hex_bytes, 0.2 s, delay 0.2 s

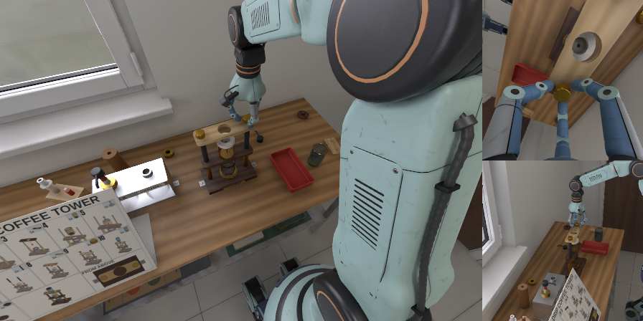R 18 436 471, 0 100 0, -35 0 93, 34, tips 0 -25 146, 22 13 147, -21 12 147. Base. Camera 713, 0 81 58, 100 0 0

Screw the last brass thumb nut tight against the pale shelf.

8008008007FC7FB2AFC37800800800800800800800800800800800800
